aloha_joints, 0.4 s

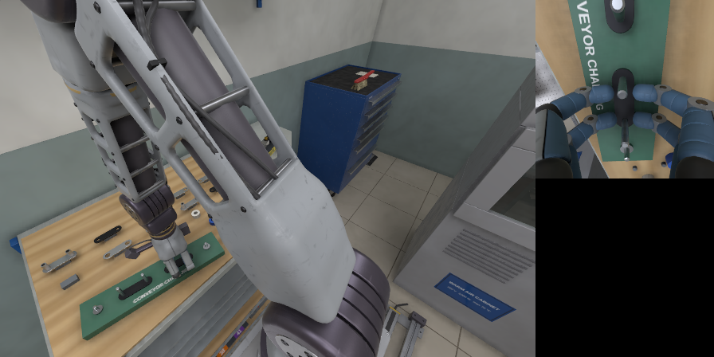R joints -9 32 135 0 13 21, 633 59 32, 0 0 -100, 98 -20 0, 19, tips 18 -19 130, 18 17 130, -18 17 130, -18 -18 131. Torso joints 464. Base. Camera 242 127 604, 51 -57 -65, -74 -67 0
[-0.154, 0.562, 2.357, -0.004, 0.222, 0.362, 0.15, 0.018, -0.019, 0.130, 0.018, 0.017, 0.130, -0.018, 0.017, 0.130, -0.018, -0.018, 0.131, 0.464, 0.000, 0.000, 0.000]

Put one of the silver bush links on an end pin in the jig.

[-0.155, 0.533, 2.358, -0.004, 0.249, 0.362, 0.26, 0.018, -0.025, 0.130, 0.018, 0.024, 0.130, -0.018, 0.024, 0.130, -0.018, -0.025, 0.130, 0.464, 0.000, 0.000, 0.000]
